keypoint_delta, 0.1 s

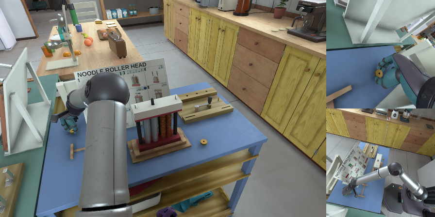R -447 628 659, 0 100 0, -86 0 52, 21, tips 15 29 124, 25 64 126, 7 65 125, -10 40 63, -21 39 57. Base. Camera 645, -2 61 79, 100 3 0

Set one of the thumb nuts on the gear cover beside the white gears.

R500499500488500508513500493t502512496i498491497m500495498r500500497l501501497
